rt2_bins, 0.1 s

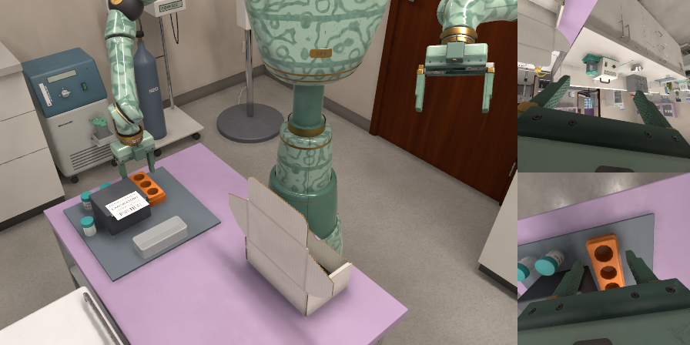R 218 -526 58, 0 0 -100, -57 82 0, 73. L 535 184 436, 75 -24 -62, 45 87 21, 110. Base. Camera 1311 -248 911, -78 5 -62, 7 100 -1

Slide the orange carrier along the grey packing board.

0 128 127 120 128 128 128 85 128 128 128 128 128 128 0 128 128 128
